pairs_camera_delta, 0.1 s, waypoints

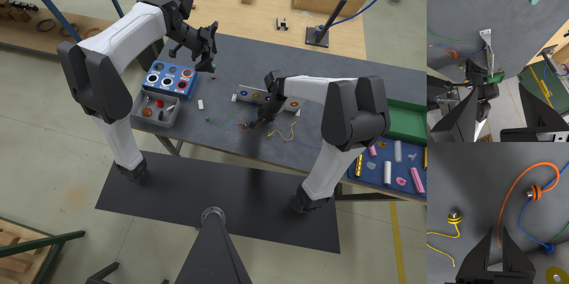R 229 -96 748, 12 25 96, -64 -73 26, 20. L -3 -302 591, 79 15 59, 12 -99 9, 75. Camera 680, 0 -36 -93

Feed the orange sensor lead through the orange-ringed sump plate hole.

R: position x=+0 y=+2 z=+4 | L: position x=+0 y=+1 z=+1 rotation rx=-0.1 ry=-0.2 rz=-0.3
